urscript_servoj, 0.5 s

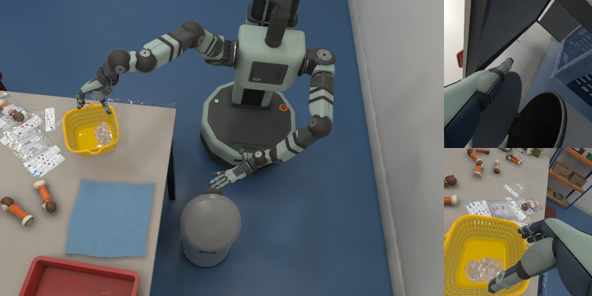R joints 151 16 -30 51 43 -58 32, 489 -593 902, 38 2 -93, -18 -98 -10, 81, tips 13 -10 103, 18 89 104, 3 90 105, -11 90 102. L joints 90 1 35 87 -30 31 -74, 508 -142 447, 32 -44 -84, -50 67 -54, 24, tips 47 -87 63, 23 -121 82, 3 -126 89, -14 -121 82. Torso joints 348. Camera 1164 -235 1921, -49 5 -87, -6 99 9
servoj([2.6415, 0.2864, -0.5155, 0.8907, 0.7421, -1.0205, 0.5544]) # right
rq_move(0) # right
set_thumb([0.013, -0.010, 0.103]) # right
set_index([0.018, 0.089, 0.104]) # right
set_middle([0.003, 0.090, 0.105]) # right
set_ring([-0.011, 0.090, 0.102]) # right
servoj([1.5649, 0.0092, 0.6099, 1.5116, -0.5250, 0.5360, -1.2933]) # left
rq_move(180) # left
set_thumb([0.047, -0.087, 0.063]) # left
set_index([0.023, -0.121, 0.082]) # left
set_middle([0.003, -0.126, 0.089]) # left
set_ring([-0.014, -0.121, 0.082]) # left
set_torso([0.348])

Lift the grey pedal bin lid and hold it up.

servoj([1.6784, 0.0269, 0.6206, 1.2180, -0.4812, 0.0830, -1.1246]) # left
set_index([0.023, -0.120, 0.082]) # left
set_middle([0.003, -0.129, 0.085]) # left
set_ring([-0.016, -0.124, 0.079]) # left
